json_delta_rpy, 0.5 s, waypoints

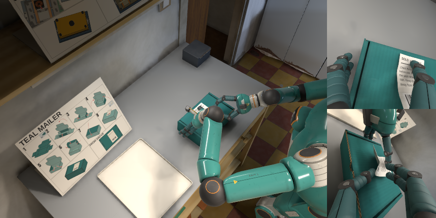R 470 93 951, 72 59 -38, 64 -33 70, 21, tips 0 -21 145, 12 17 146, -12 17 146. L 540 196 908, 52 -17 -84, 9 -96 25, 126, tips 0 75 145, 12 -73 147, -12 -73 147. Base. Camera 137 852 2008, 40 -46 -80, -76 -64 -1

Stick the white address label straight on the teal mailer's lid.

{"right": {"position": {"x": 2.8, "y": -0.2, "z": 2.0}, "rotation": {"roll": 0.0, "pitch": 0.1, "yaw": 0.0}, "grip": 0.21, "thumb": {"thumb_x": 0.0, "thumb_y": -3.8, "thumb_z": 0.4}, "index": {"index_x": 0.0, "index_y": 1.2, "index_z": 0.4}, "middle": {"middle_x": 0.0, "middle_y": 1.2, "middle_z": 0.4}}, "left": {"position": {"x": -0.7, "y": 3.2, "z": -11.1}, "rotation": {"roll": 2.7, "pitch": 1.2, "yaw": -0.2}, "grip": 0.93, "thumb": {"thumb_x": 0.0, "thumb_y": -17.1, "thumb_z": 4.9}, "index": {"index_x": 0.0, "index_y": 0.0, "index_z": -0.4}, "middle": {"middle_x": 0.0, "middle_y": 0.1, "middle_z": 0.1}}, "base": {"forward": 0.0, "left": -0.2, "turn_left": 0.0}}
